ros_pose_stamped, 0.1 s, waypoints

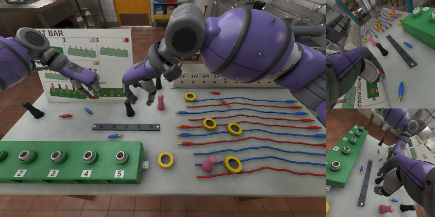R 449 66 966, 0 1 -100, 27 96 1, 32, tips 15 24 124, 24 71 125, 7 71 125, -10 40 66. L 551 284 884, -1 1 -100, 0 100 1, 2, tips 15 -36 124, 16 -61 126, 7 -44 69, -10 -41 61. Base. Head 0 50. Camera 181 0 1245, 64 0 -77, 0 -100 0
right_pose: {position: {x: 0.4487, y: 0.0660, z: 0.9659}, orientation: {x: -0.136, y: -0.991, z: -0.003, w: 0.000}}
right_gripper: {position: 0.0320}
right_thumb: {thumb_x: 0.0153, thumb_y: 0.0237, thumb_z: 0.1240}
right_index: {index_x: 0.0240, index_y: 0.0706, index_z: 0.1251}
right_middle: {middle_x: 0.0066, middle_y: 0.0708, middle_z: 0.1254}
right_ring: {ring_x: -0.0098, ring_y: 0.0403, ring_z: 0.0661}
left_pose: {position: {x: 0.5512, y: 0.2836, z: 0.8838}, orientation: {x: 0.001, y: -1.000, z: -0.003, w: 0.004}}
left_gripper: {position: 0.0015}
left_thumb: {thumb_x: 0.0148, thumb_y: -0.0358, thumb_z: 0.1242}
left_index: {index_x: 0.0159, index_y: -0.0606, index_z: 0.1257}
left_middle: {middle_x: 0.0066, middle_y: -0.0441, middle_z: 0.0686}
left_ring: {ring_x: -0.0099, ring_y: -0.0413, ring_z: 0.0611}
base: {forward: 0.0000, left: 0.0000, turn_left: 0.000}
head: {pan: 0.000, tilt: 0.871}

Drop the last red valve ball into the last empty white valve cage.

right_pose: {position: {x: 0.4492, y: 0.0660, z: 0.9657}, orientation: {x: -0.139, y: -0.990, z: -0.001, w: -0.002}}
right_thumb: {thumb_x: 0.0155, thumb_y: 0.0236, thumb_z: 0.1249}
right_index: {index_x: 0.0240, index_y: 0.0707, index_z: 0.1251}
right_middle: {middle_x: 0.0066, middle_y: 0.0714, middle_z: 0.1254}
right_ring: {ring_x: -0.0098, ring_y: 0.0404, ring_z: 0.0661}
left_pose: {position: {x: 0.5303, y: 0.2994, z: 0.8908}, orientation: {x: 0.053, y: -0.999, z: 0.002, w: -0.001}}
left_gripper: {position: 0.0006}
left_thumb: {thumb_x: 0.0155, thumb_y: -0.0411, thumb_z: 0.1228}
left_index: {index_x: 0.0165, index_y: -0.0560, index_z: 0.1245}
left_middle: {middle_x: 0.0065, middle_y: -0.0440, middle_z: 0.0684}
left_ring: {ring_x: -0.0099, ring_y: -0.0404, ring_z: 0.0613}
base: {forward: 0.0005, left: -0.0003, turn_left: 0.000}
head: {pan: -0.001, tilt: 0.867}
